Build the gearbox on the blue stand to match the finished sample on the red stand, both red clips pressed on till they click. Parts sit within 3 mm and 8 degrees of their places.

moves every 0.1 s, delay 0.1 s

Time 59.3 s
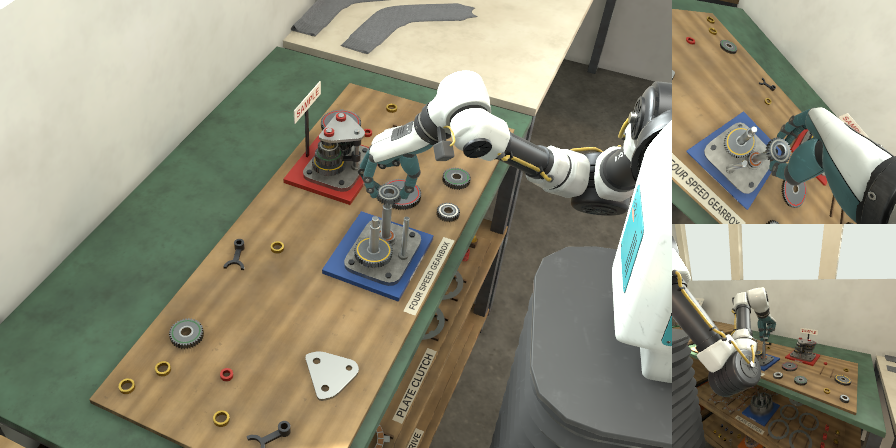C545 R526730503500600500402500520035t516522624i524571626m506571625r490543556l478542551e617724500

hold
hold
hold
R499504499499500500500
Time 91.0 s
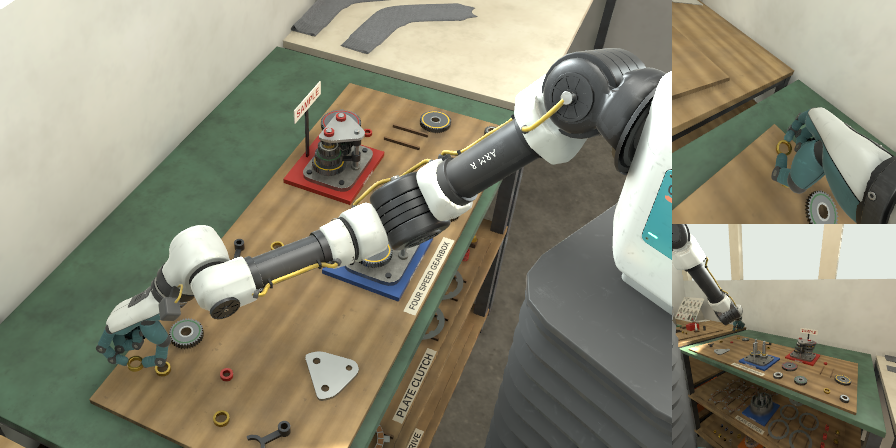C545 R429750427500595470400500497011t517530606i518565607m506545564r490543556l478542551e532699466

R535488503499465499500t501507497i501493497
R535489502500465499500t501508497i501492497
R535491502499465499500
R534493502499466500500
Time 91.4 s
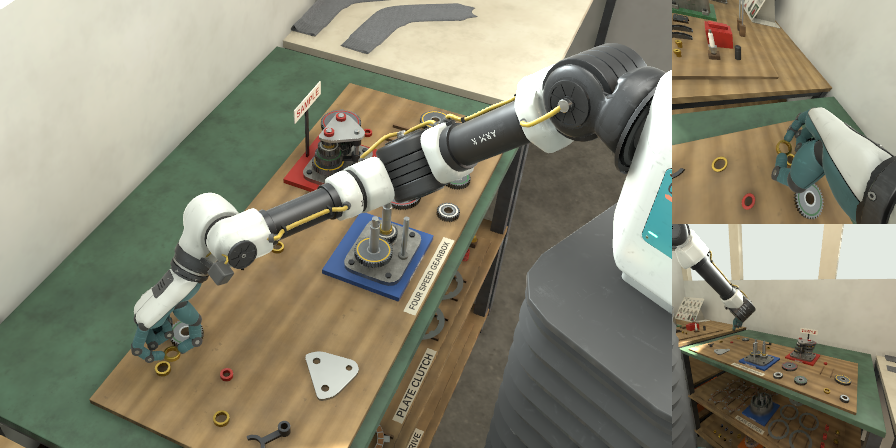C545 R443746428515595474413500451010t518530606i518565607m506545563r490543556l478542551e532691481

R529494502499471500500t500509496
R522495502499478500500
R512496501499487499500
hold
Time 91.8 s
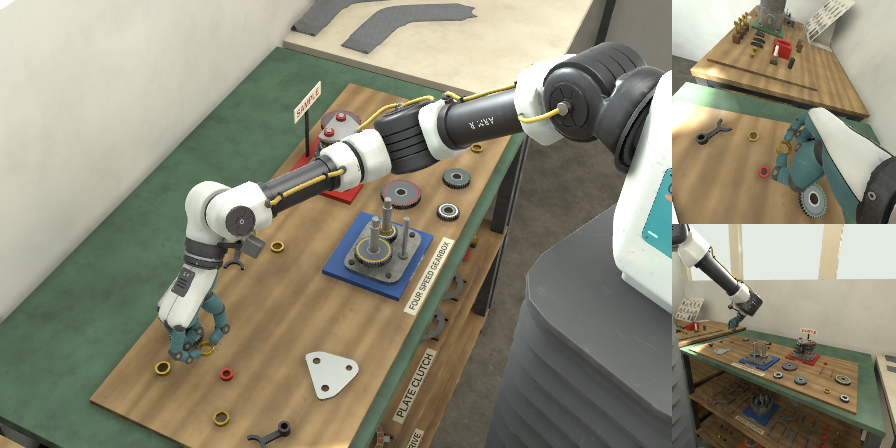C545 R454745429523595480436499423010t517530606i518565608m506545563r490543556l478542551e531686486

Rt501507497
Rt501504498i501495498
Ri501496498
Rm500500501
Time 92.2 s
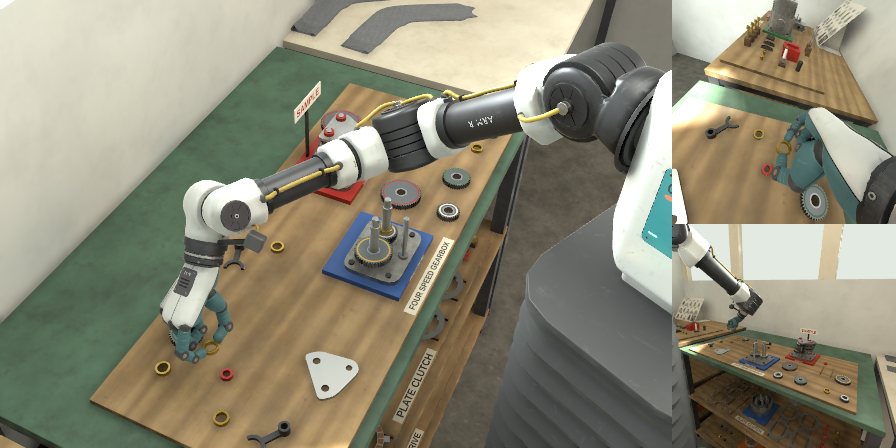C545 R454745429524595480438500422011t518530606i518565608m506545563r490543556l478542551e531686485

Rt500504499r500500501
R501499500l501500501
hold
hold
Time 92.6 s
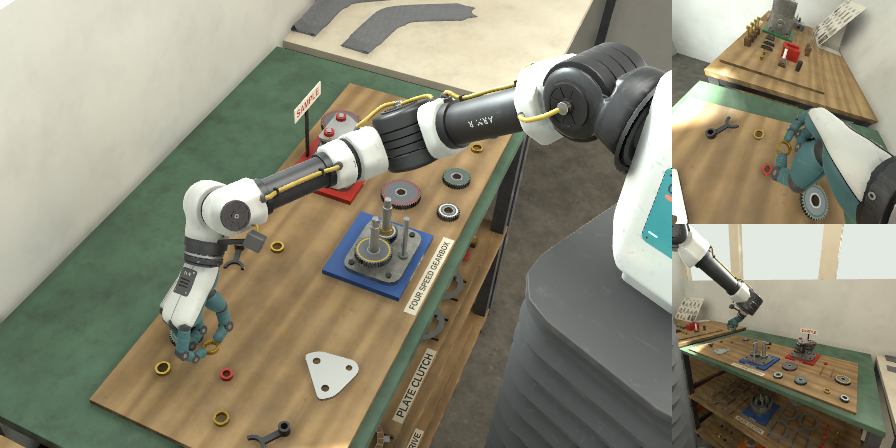C545 R454745429524595480438500422011t518530606i518565607m506545564r490543557l478542552e531686485

hold
B500500497
B500500487
B500500473
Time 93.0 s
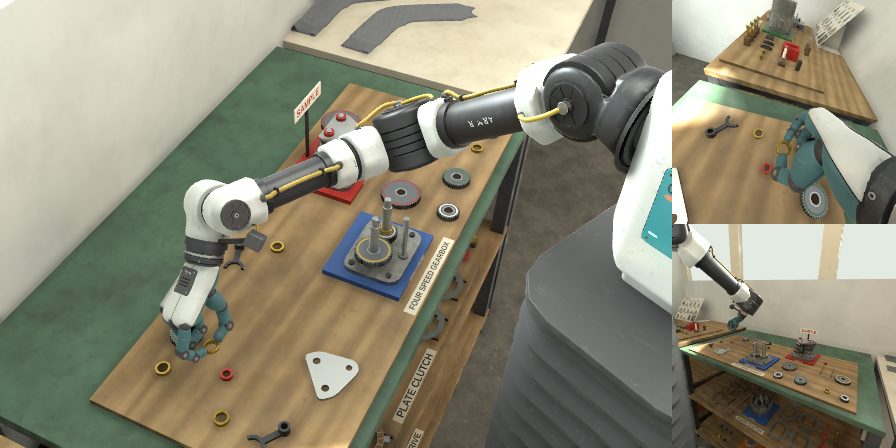C545 R455745431524595480437500423011t518530606i518565607m506545564r490543557l479542552e532686486

B500500458
B500500445
B500500435
R501498499 B500500427
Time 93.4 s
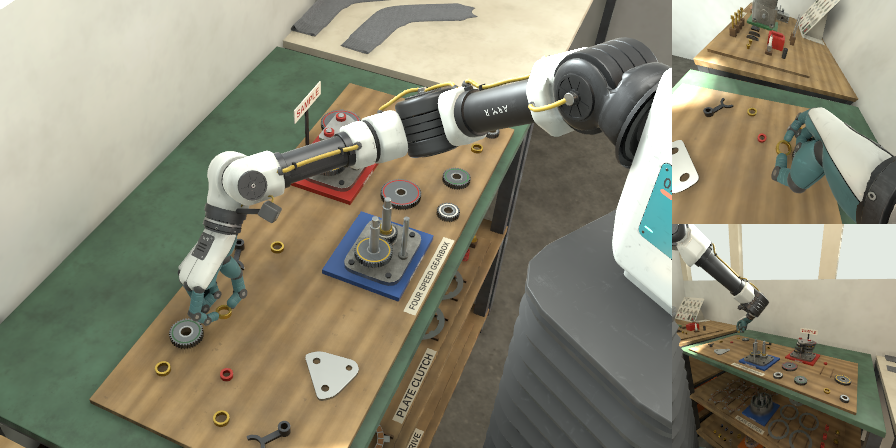C545 R460745454521595477426500433011t518530606i518565607m506545564r490543557l479542552e544686497

B500500424
B500500424
R501498499501500500500 B500500427
B500500432
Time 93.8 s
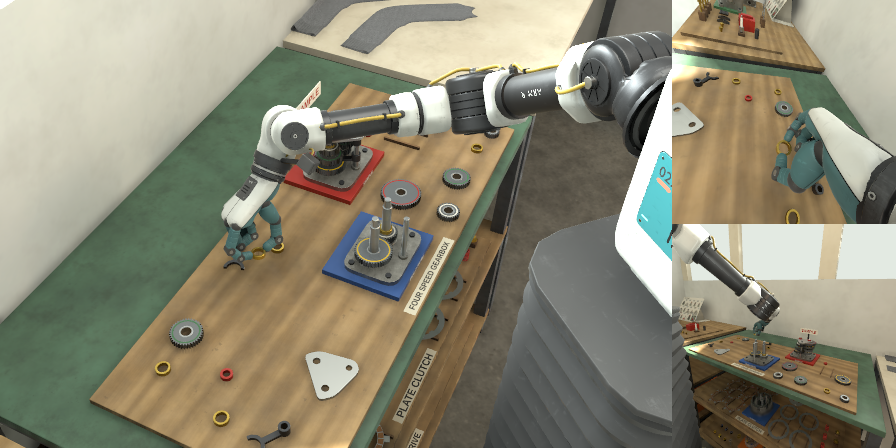C545 R473745485515595473413500451011t518530606i518565607m506545564r490543557l479542552e565686509

B500500441
B500500453
B500500466
B500500481
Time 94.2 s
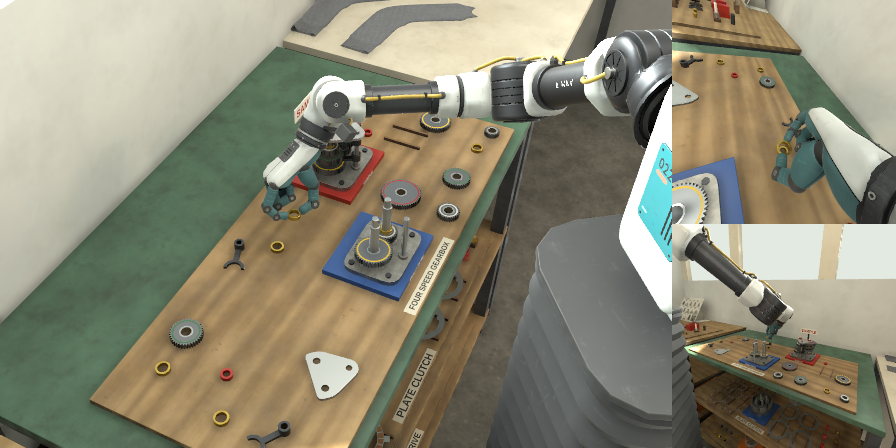C545 R486745504511595471407500464011t518530606i518565607m506545564r490543557l479542552e580686514

hold
hold
hold
R504496497500496500500 B500500500
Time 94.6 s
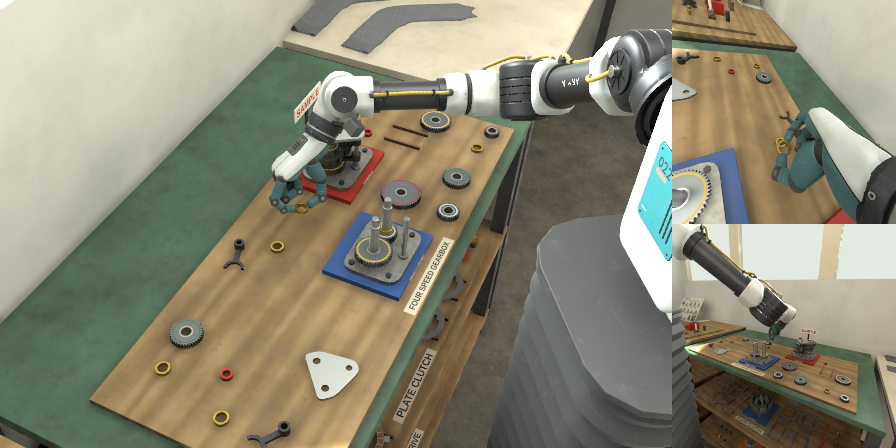C545 R487745505511595471406500465011t518530606i518565607m506545564r490543557l479542552e581686515

R509493495500491500500
R515489492500484500500
R520486489500479500500
R526483486500472500500t501505498
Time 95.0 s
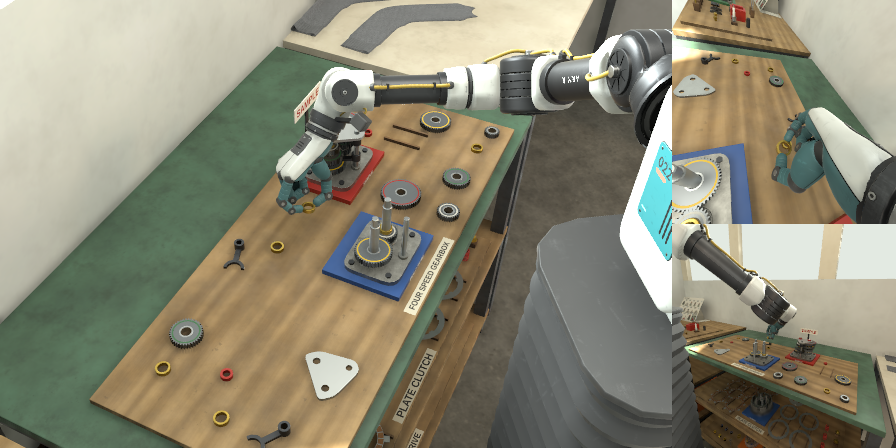C545 R492742503516595474415500447011t518530606i518565607m506545564r490543557l479542552e582683517

R530482484500468500500i500495498r500500499
R532482483500465500500t501506497i500494498m500500499l500500499
R532484483500465499500t501507497
R533486483500465499500t500508497i501493497
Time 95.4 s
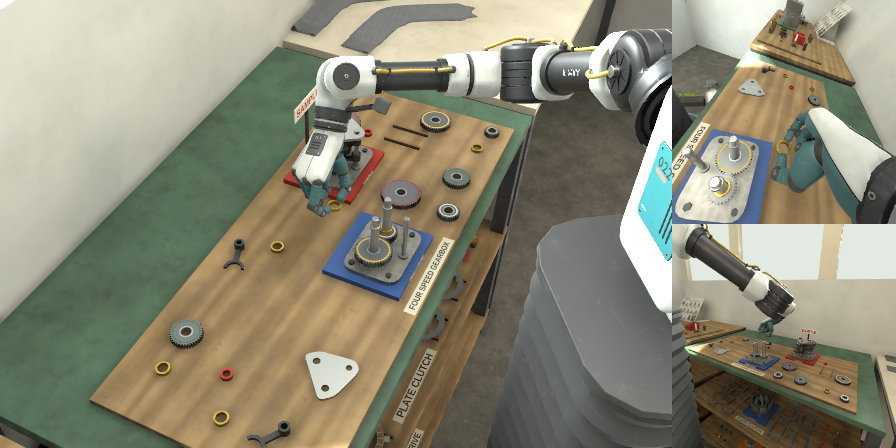C545 R505735497526595485449500414011t518530606i517565608m506545563r490543557l478542551e581681519

R532490483500466499500t500509496i501492496
R528495485499470499500r499500499
R522501487499476499500
R516503491500483499500
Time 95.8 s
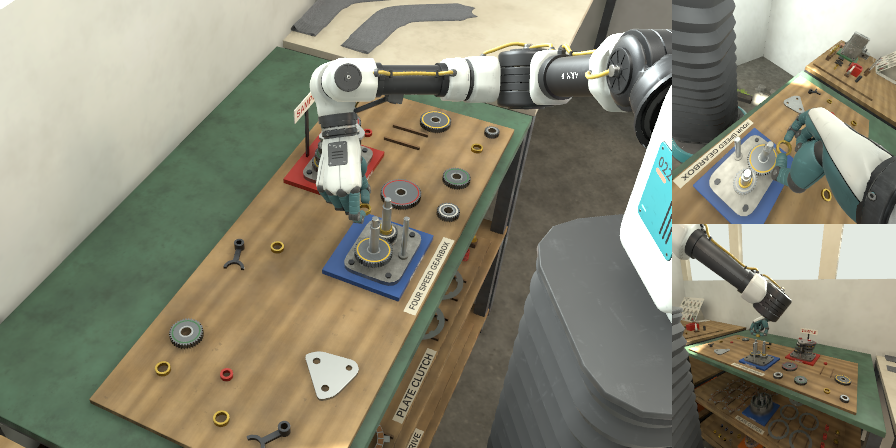C545 R516733491530595496488500401010t518530606i517565608m506545563r490543556l478542551e580684516

R510503494500489500500t500508497i501493497
R505500497t501505498i501495498
Rt501504499i501496499
Rm500500501r500500501
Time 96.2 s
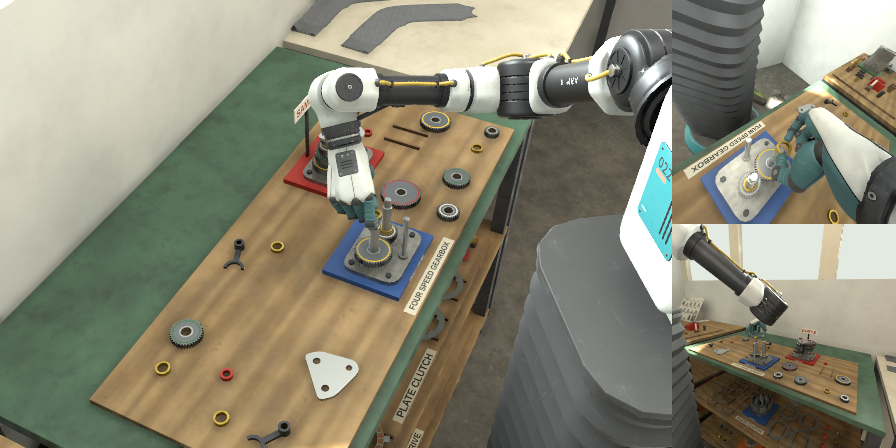C545 R519735490530595499497500400011t518530606i518565608m506545563r489543556l478542551e581686515

Rl500500501
Rt500504498i500496498
hold
hold
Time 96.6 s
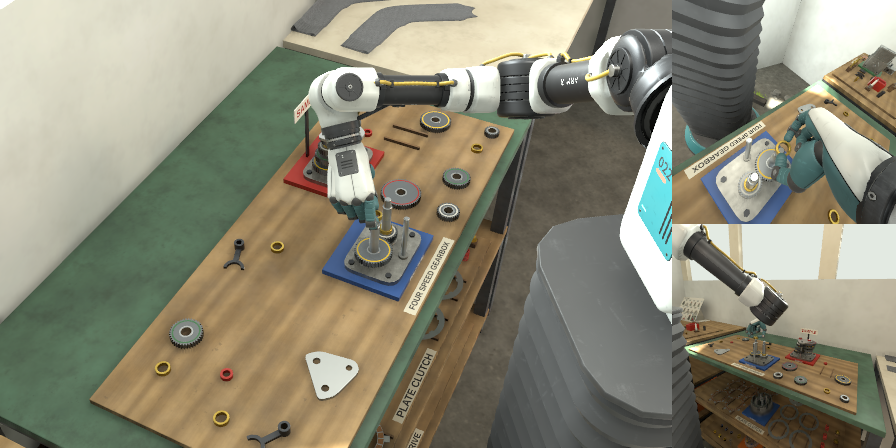C545 R519735490531595499497500400011t518530606i517565608m506545564r490543557l478542552e580686515

R501503499502500501500
R502508500503500502500
R502510500
R501509499
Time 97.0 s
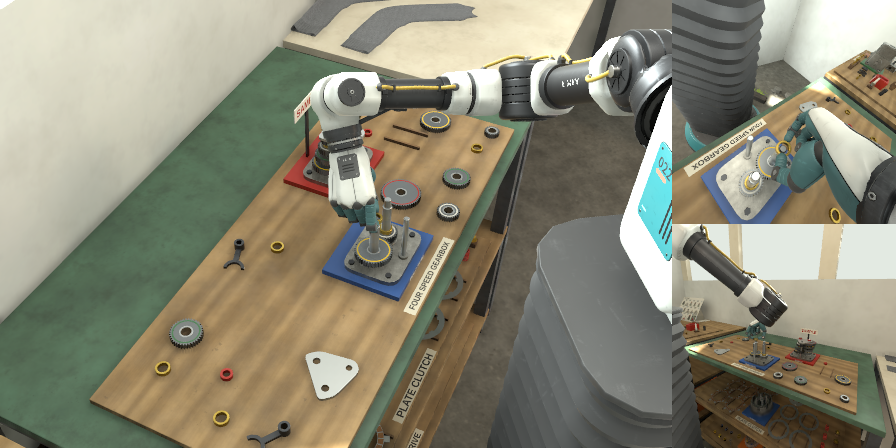C545 R519738491529596501497502400011t518529606i517565608m506545564r490543557l478542552e582687514

R500508499
R500507499
R500507499
R500509499
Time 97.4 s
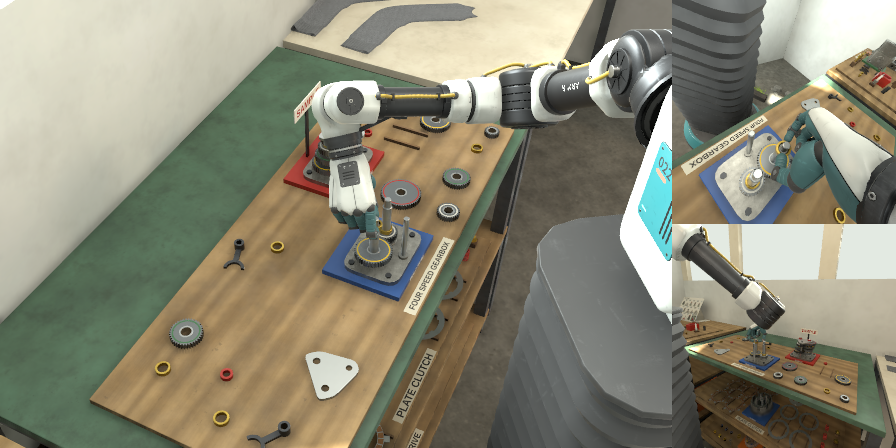C545 R519741491529596501497502400011t518529606i517565608m506545564r490543557l478542552e581689512

R500515499
R500520499
R501524499
R501523499
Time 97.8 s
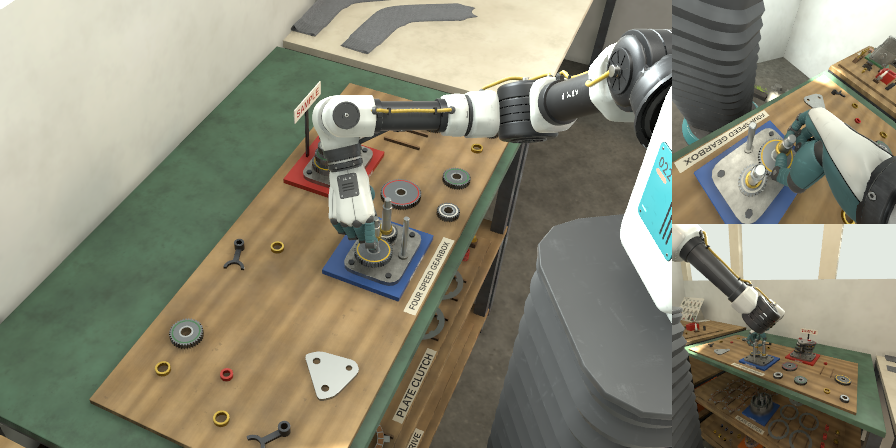C545 R519749490529596501497502400011t518529606i517565608m506545564r490543557l478542552e581694507

R501517499
R500509499t500505498i501495498
R500503499t500504499i501496499r500500499
hold
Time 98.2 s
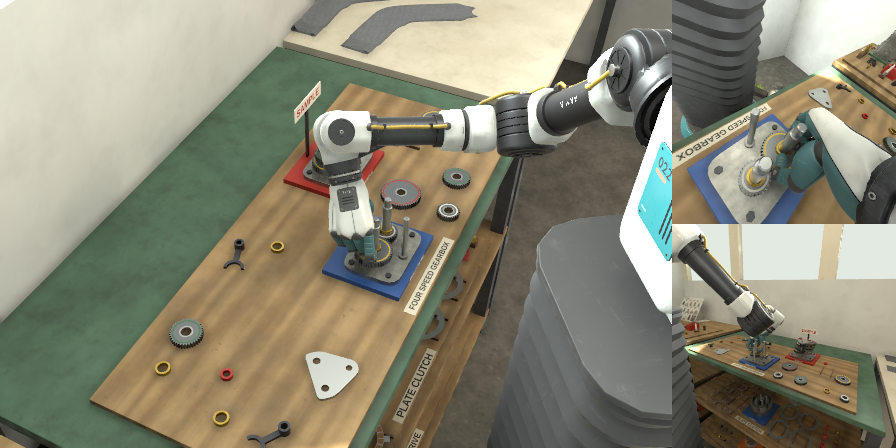C545 R519755490529596501497502400011t518530606i518565608m506545564r490543557l478542552e580696504

Rt499505499i501495498
Ri501494497m500500499l501500499
Rt500507498i501493497
hold
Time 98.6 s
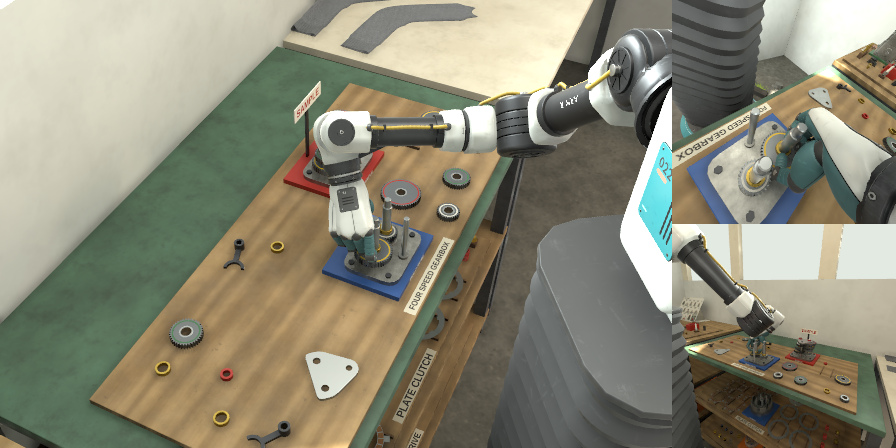C545 R519755490529596502497502400011t518530606i518565608m506545563r490543556l478542551e580696504

R500499499t500508497i501492496
hold
hold
hold
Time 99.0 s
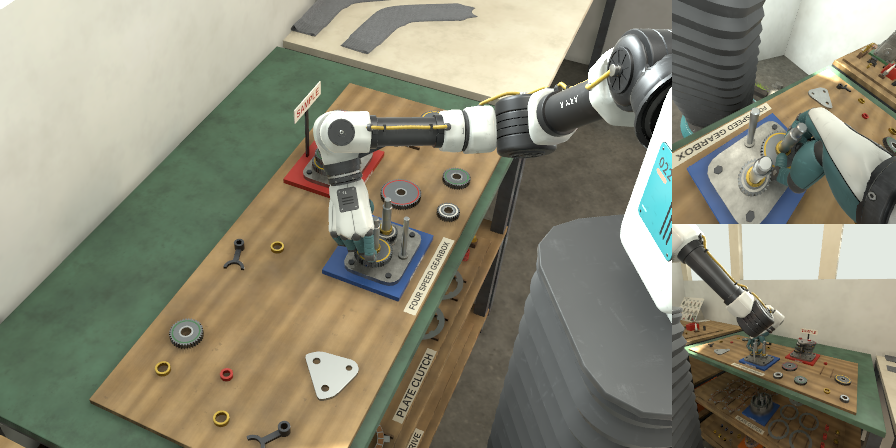C545 R519755490529596502497502400011t518530606i517565608m506545563r490543556l478542551e580696504

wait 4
Rt500506498i501494497
Rt500502499i500498499
Rt500499500i500501500
Rt500496501i500504500
Rt499494501i499506500m500500501
Rt499494501m500499505r500499504l501498503
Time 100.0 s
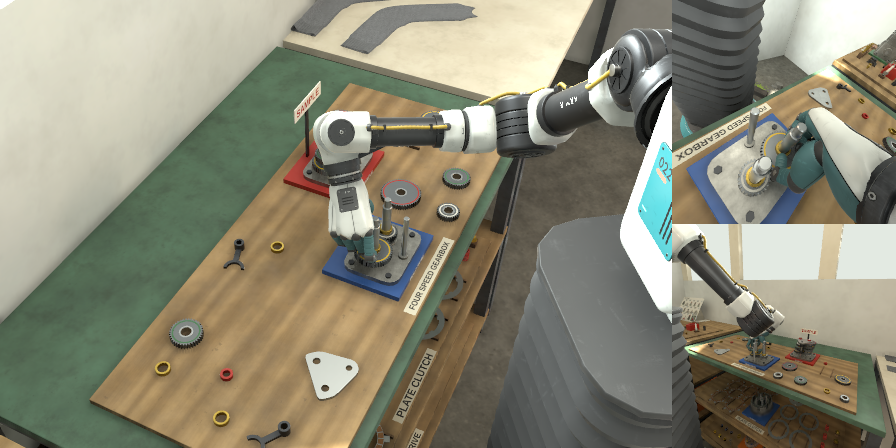C545 R519755490529596501497502400014t518527606i517568608m506545563r490543556l478542551e580697504

Rt499497500m500500506l501498505
Rm500500506r500497504l500499504
R501496499m500500506r500499505l500499502
R501490499m500499505r500499505l500500502
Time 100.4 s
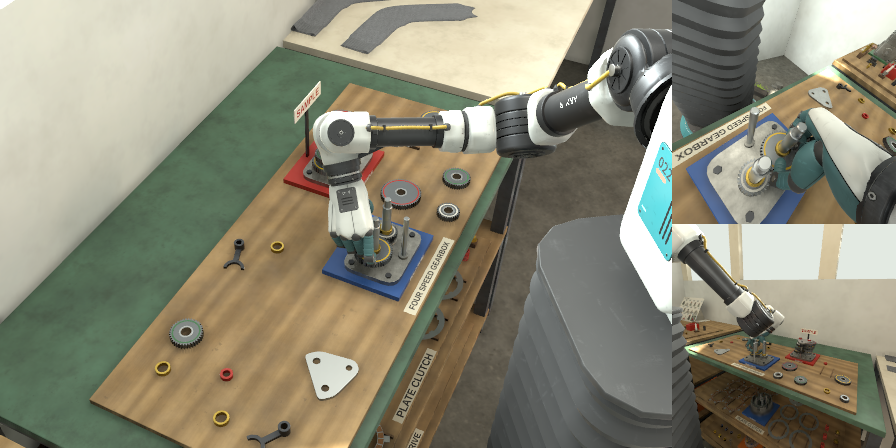C545 R519755490529596501497502400020t517523607i517571608m506544570r490540561l479540555e580696504

R501482500r500501503
R501469500r500500502l500500502
R499457500
R493449501500502501500r500500501l500500502
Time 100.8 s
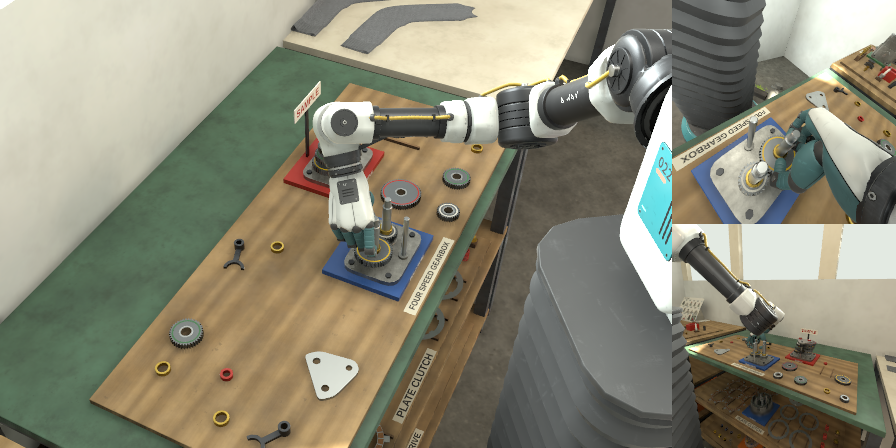C545 R519746491529596502497503400020t517523607i517571608m506543574r490540565l478539558e581691511

R482450502500505502500
R463465506500510505500l501500501
R447482509500515507500
R439493511500517508500
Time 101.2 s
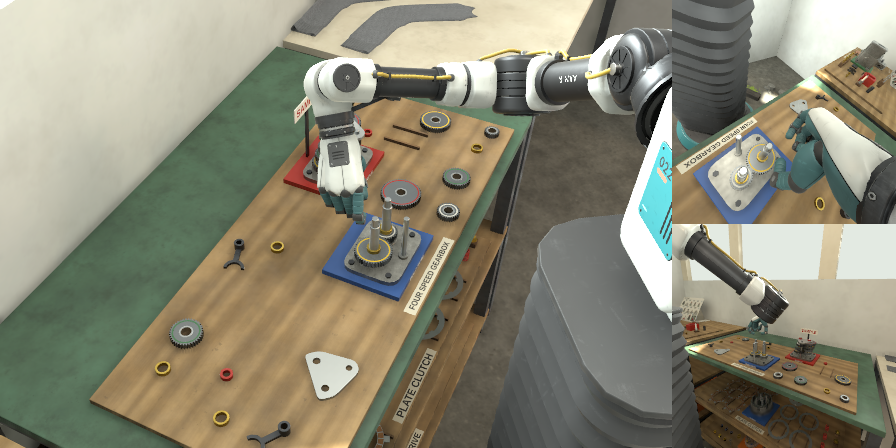C545 R508729493524597499488502401020t517523607i517571608m506543574r490540566l479539559e574685513

R438496511501517509500
R439499511502517509500
R440502510503517509500
R440505510504517509500
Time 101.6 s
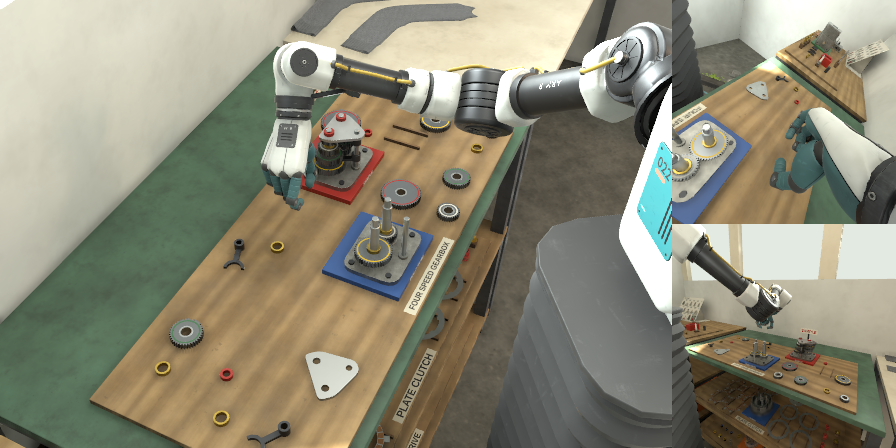C545 R483729498512599496464501407020t517523607i517571608m506543574r490540566l479539559e557685502

R442506509504517508500
R452506508504514507500
R464505505504510506500
R482503503
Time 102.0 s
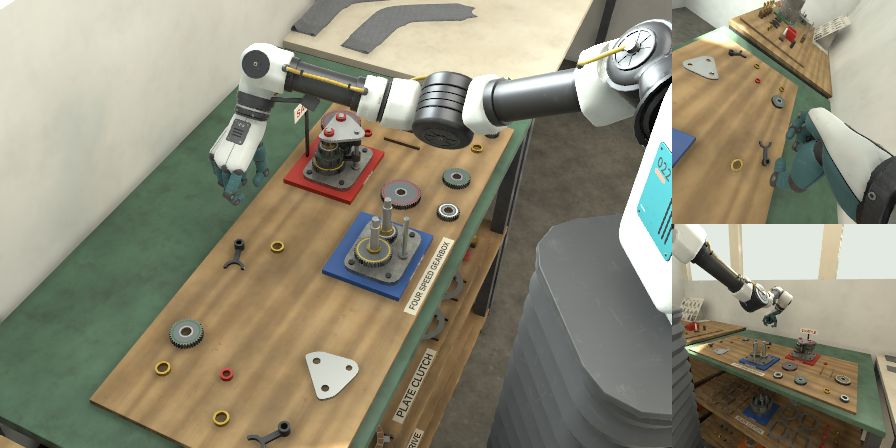C545 R460731502502600498445500417020t517523607i517571608m506543574r490540566l479539559e541678491

R495500500502502502500
hold
hold
hold
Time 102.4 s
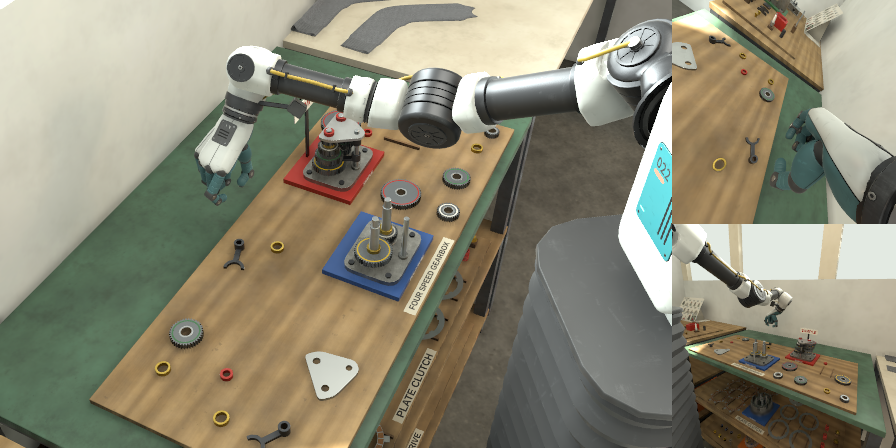C545 R457732503500600500442500419020t517523607i517571608m506543574r490540566l479539559e540677490

hold
hold
hold
R503498498
hold
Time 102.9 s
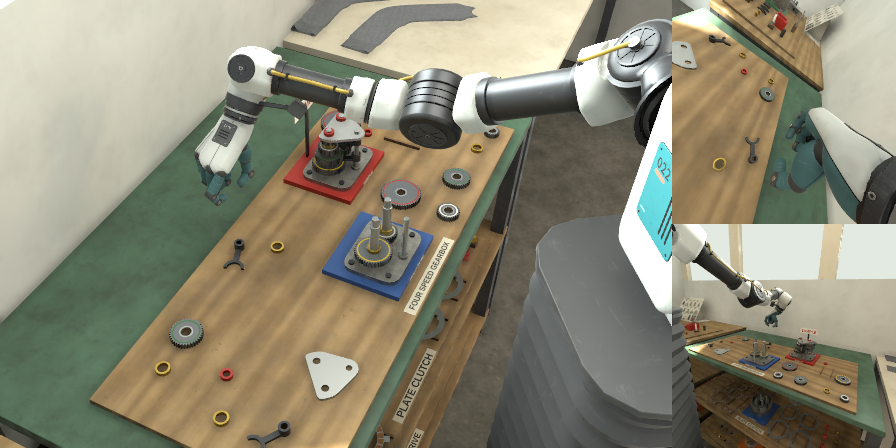C545 R457732503500600500442500418020t517523607i517571608m506543574r490540566l479539559e540678490

hold
hold
R502499499
R502503499e497503500
R502512499e498512500
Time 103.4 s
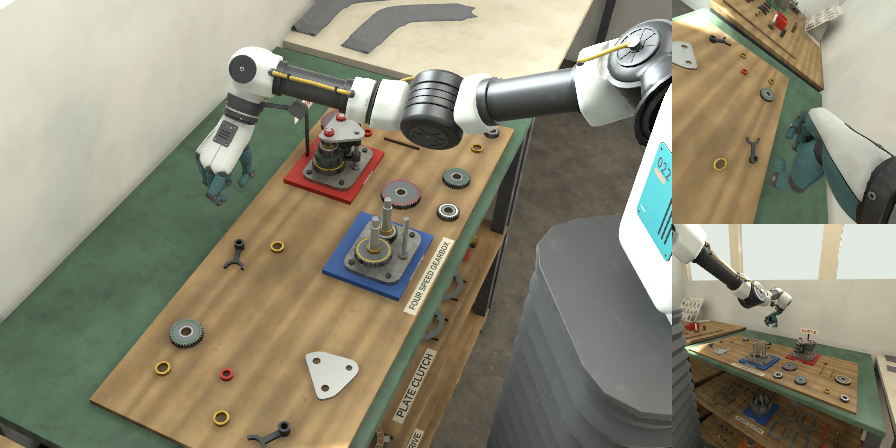C545 R457733503500600500442500418020t517523607i517571608m506543574r490540566l479539559e541678490

R502521499e497520500
R502525499e497523500
R501522499500500500500e498522501
R501518499e499523502
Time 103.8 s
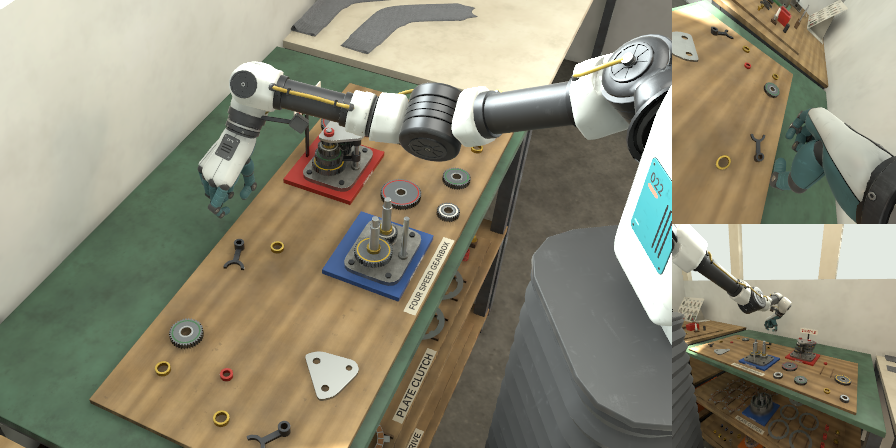C545 R458742503500600500442500418020t517523607i517571608m506543574r490540566l479539559e540687490

R502517499e500524503
R502516499e500524503
R502515499e500524504
R501509499e501523505
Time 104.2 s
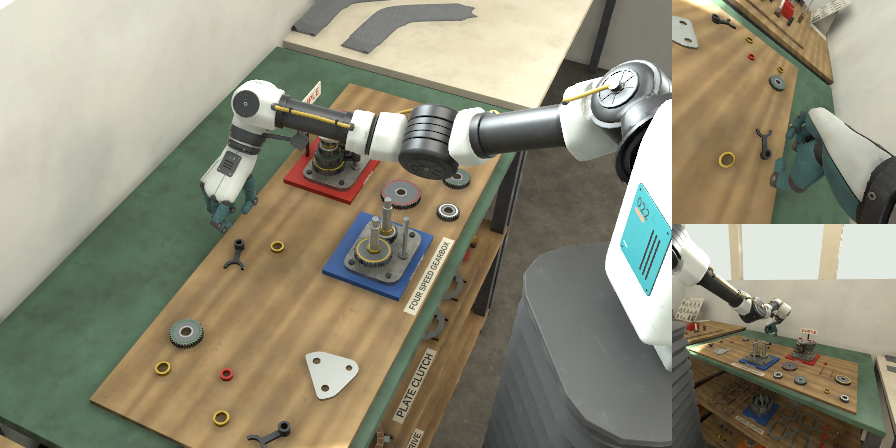C545 R458750503501600500442500418020t517523607i517571608m506543574r490540566l479539559e541698492

hold
hold
hold
hold
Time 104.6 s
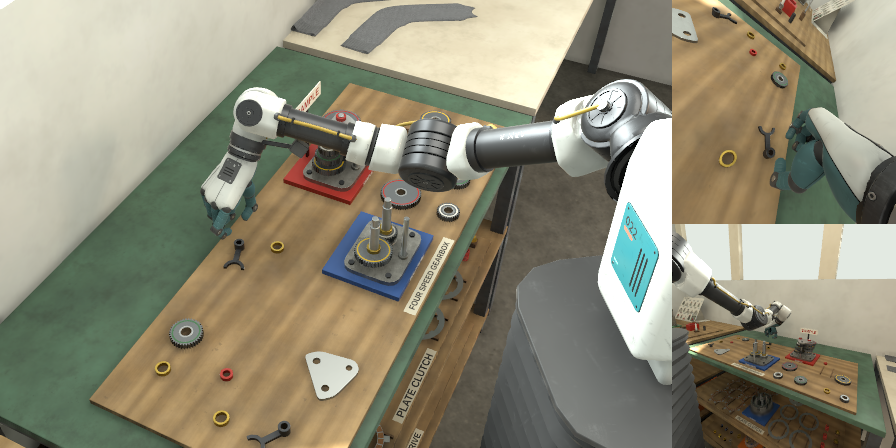C545 R457752503500600500442500418020t517523607i517571608m506543574r490540566l479539559e542702493

hold
hold
Rt500499502i500502503m500500502
Rt501493510i500510512m499502516
